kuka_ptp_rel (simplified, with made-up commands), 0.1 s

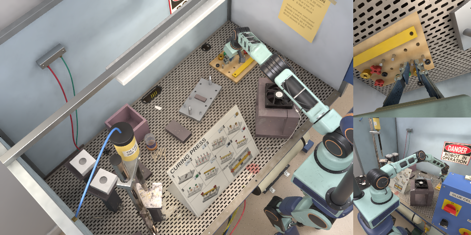R joints 5 75 -30 50 43 45 -27, 755 -209 48, 31 -5 -95, 16 99 0, 19. Torso joints 375. Base. Camera -116 819 1746, 42 -30 -86, -70 -71 -9

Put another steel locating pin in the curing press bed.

GRIP(0.4)
